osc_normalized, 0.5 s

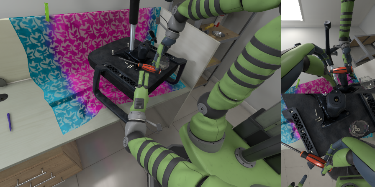R 180 -511 385, 57 55 -60, -28 -56 -78, 25, tips 15 23 147, 23 62 144, 6 63 144. L 284 -451 378, -57 -78 -26, 5 28 -96, 52, tips 15 -7 146, 23 -74 143, 6 -74 144. Camera 537 -124 785, -39 -52 -76, -87 49 11

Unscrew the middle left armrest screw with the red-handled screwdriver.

[0.000, 0.000, 0.000, 0.000, 0.000, 0.000, 0.83, 0.000, 0.000, 0.000, 0.000, 0.000, 0.000, 0.000, 0.000, 0.000, -0.161, -0.165, 0.107, -0.157, -0.331, -0.075, 0.11, 0.000, 0.000, 0.000, 0.000, 0.000, 0.000, 0.000, 0.000, 0.000]
